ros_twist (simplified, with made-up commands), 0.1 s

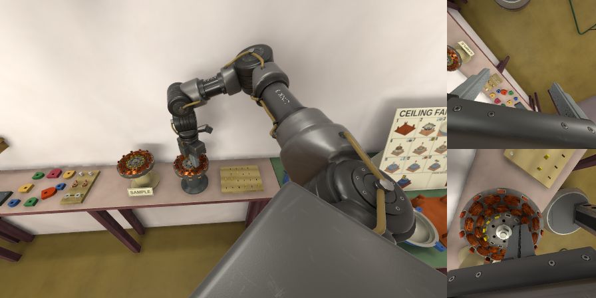R 522 -324 163, -9 0 -100, -99 -5 9, 2. L 583 246 498, 0 0 -100, 0 100 0, 110. Base. Head -46 43. Camera 108 -60 692, 51 -53 -68, -72 -69 0

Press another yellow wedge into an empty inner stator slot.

right_twist: {linear: {x: -0.002, y: 0.003, z: -0.025}, angular: {x: -0.01, y: 0.06, z: 0.00}}
right_gripper: {position: 0.003}
left_twist: {linear: {x: 0.000, y: 0.000, z: 0.000}, angular: {x: 0.00, y: 0.00, z: 0.00}}
left_gripper: {position: 0.110}
cmd_vel: {linear: {x: 0.000, y: 0.000}, angular: {z: 0.00}}
head: {pan: 0.00, tilt: 0.00}
